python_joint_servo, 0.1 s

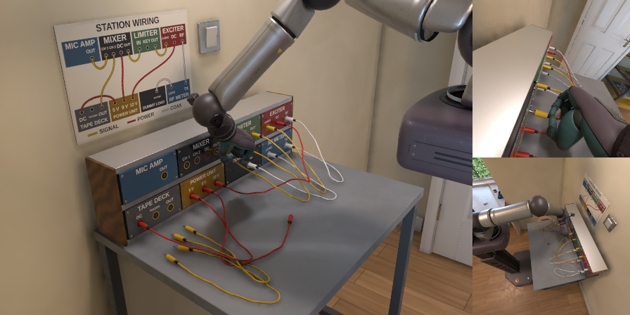R joints 6 78 35 75 92 -74 -7, 629 12 117, 32 -8 -94, -20 -98 1, 0, tips 14 39 106, 19 52 108, 7 45 62, -10 44 55, -22 42 50. Torso joints 850. Base. Camera -76 785 594, 61 -68 -41, -76 -65 -3
arm.servo_j([0.103, 1.359, 0.607, 1.302, 1.601, -1.291, -0.119])
arm.gripper.move(0.000)
arm.move_thumb(0.014, 0.039, 0.106)
arm.move_index(0.019, 0.052, 0.108)
arm.move_middle(0.007, 0.045, 0.062)
arm.move_ring(-0.010, 0.044, 0.055)
arm.move_little(-0.022, 0.042, 0.050)
torso.move(0.850)
base.move(0.000, 0.000, 0.000)

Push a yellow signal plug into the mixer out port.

arm.servo_j([0.104, 1.349, 0.611, 1.305, 1.606, -1.295, -0.125])
arm.move_thumb(0.019, 0.050, 0.101)
arm.move_index(0.021, 0.043, 0.102)
arm.move_middle(0.007, 0.045, 0.061)
arm.move_little(-0.021, 0.041, 0.051)
